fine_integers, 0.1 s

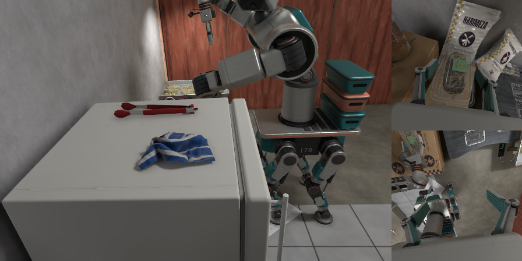R 468 -300 926, -15 0 -99, 0 -100 0, 144. L 675 -72 507, 79 6 -61, 8 -100 -1, 101. Camera 442 1355 1238, 8 -88 -47, -100 -6 -7
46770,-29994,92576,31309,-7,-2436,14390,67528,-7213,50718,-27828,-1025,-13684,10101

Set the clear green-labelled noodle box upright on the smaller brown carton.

46782,-29989,92545,31312,-10,-2453,14398,66810,-9853,44518,-28570,1434,-13905,9821
